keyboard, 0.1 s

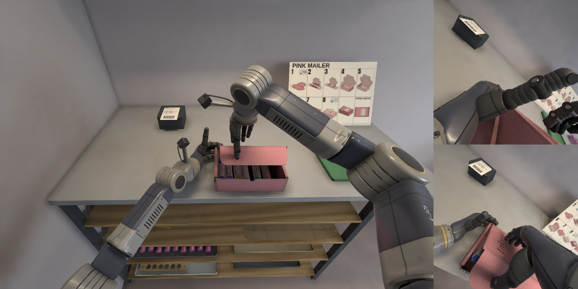R 59 382 470, 0 99 -17, 2 17 99, 83, tips 15 -5 124, 21 93 126, 4 93 126, -13 94 121, -28 95 107. L 23 467 548, 93 17 32, 35 -18 -92, 65, tips 122 -1 31, 21 -81 125, 4 -80 126, -12 -80 122, -27 -84 109. Base. Head -1 38. Camera 1384, 0 62 78, 100 0 0

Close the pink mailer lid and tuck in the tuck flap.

R> f5 w1 i1 x15
